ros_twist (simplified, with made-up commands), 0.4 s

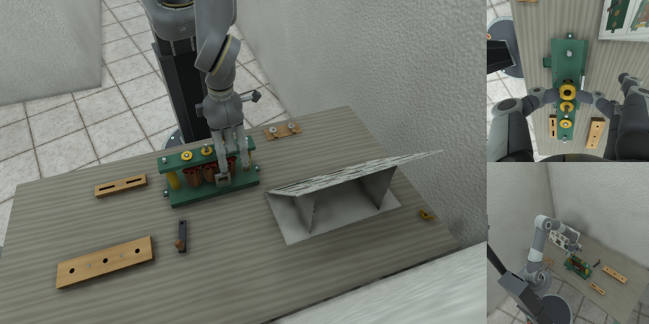R 535 -58 214, -2 0 -100, 99 -16 -2, 26, tips 0 -26 158, 30 99 174, 0 23 160, -30 96 176. Base. Camera 976 -217 781, -50 25 -83, 45 89 0

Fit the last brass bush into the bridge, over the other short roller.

twist: {linear: {x: -0.001, y: 0.002, z: -0.034}, angular: {x: 0.00, y: 0.00, z: 0.00}}
gripper: {position: 0.011}
thumb: {thumb_x: 0.000, thumb_y: 0.000, thumb_z: 0.000}
index: {index_x: 0.000, index_y: -0.003, index_z: 0.004}
middle: {middle_x: 0.000, middle_y: 0.000, middle_z: 0.000}
ring: {ring_x: 0.000, ring_y: -0.001, ring_z: 0.003}
cmd_vel: {linear: {x: 0.000, y: 0.000}, angular: {z: 0.000}}
